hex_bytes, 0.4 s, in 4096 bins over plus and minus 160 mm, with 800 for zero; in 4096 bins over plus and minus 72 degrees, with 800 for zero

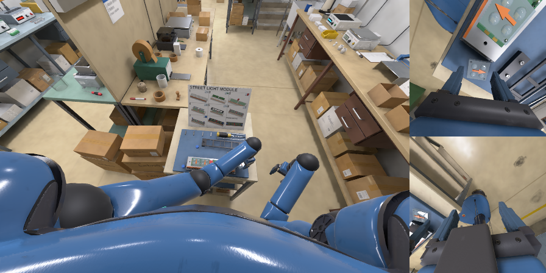R 414 746 208, 0 100 0, 79 0 -61, 94. L 231 794 316, 0 100 0, -35 0 94, 62. Base. Camera 845, 0 84 54, 100 0 0

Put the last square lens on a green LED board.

80080080080080080000080F8058CD8008017F0579800800800
